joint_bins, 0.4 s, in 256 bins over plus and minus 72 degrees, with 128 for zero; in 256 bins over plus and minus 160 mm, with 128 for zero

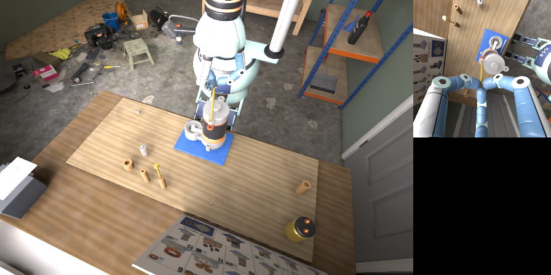R joints -15 7 90 -3 74 -153, 437 106 1137, 0 -2 -100, -98 19 -1, 7, tips 0 -12 132, 10 5 132, -10 5 132. Torso joints 251. Base. Camera 782 206 1438, -54 -17 -82, -36 93 4

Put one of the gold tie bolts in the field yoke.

128 128 130 128 125 128 0 128 128 128 128 128 128 128 128 128 128 128 128 128
